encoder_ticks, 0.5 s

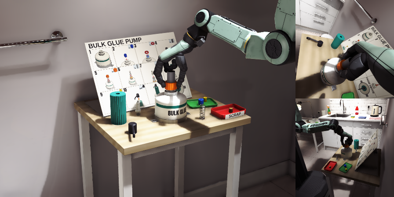R joints -1 3 99 26 -75 -46, 549 113 140, 0 0 -100, 69 72 0, 36, tips 20 27 148, 31 82 150, 8 83 150, -13 51 67. Torso joints 768. Camera -647 963 607, 80 -50 -34, -53 -85 -1
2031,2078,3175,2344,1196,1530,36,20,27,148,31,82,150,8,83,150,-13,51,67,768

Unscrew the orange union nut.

2061,2232,2974,2471,938,1058,21,20,41,146,30,75,148,8,77,148,-13,51,67,768
